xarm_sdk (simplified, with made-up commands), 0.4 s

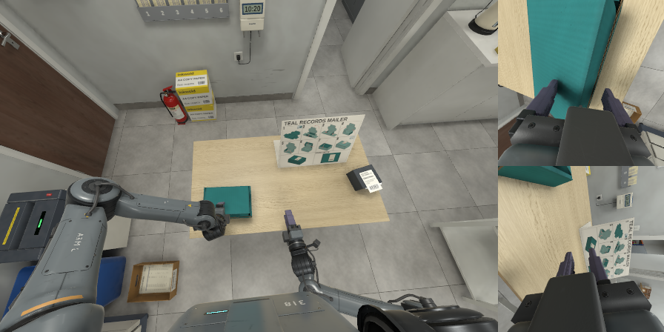R 261 -189 953, 90 1 -43, 43 0 90, 30. L 301 118 909, 33 -2 -94, -94 4 -33, 86. Base. Camera 215 -5 1745, 36 -3 -93, -9 -100 0
right.set_servo_cartesian([261.4, -188.6, 953.3, 115.3, -0.4, 90.5])
right.set_gripper_position(274)
left.set_servo_cartesian([300.9, 118.0, 908.7, -160.6, -0.1, -92.4])
left.set_gripper_position(781)
base.move(0.0, 0.0, 0.0)

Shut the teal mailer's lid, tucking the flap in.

right.set_servo_cartesian([260.1, -299.2, 948.2, 115.1, -0.1, 95.4])
left.set_servo_cartesian([300.0, 117.9, 888.6, -169.8, -0.3, -92.5])
left.set_gripper_position(785)
base.move(0.2, -0.1, 0.0)
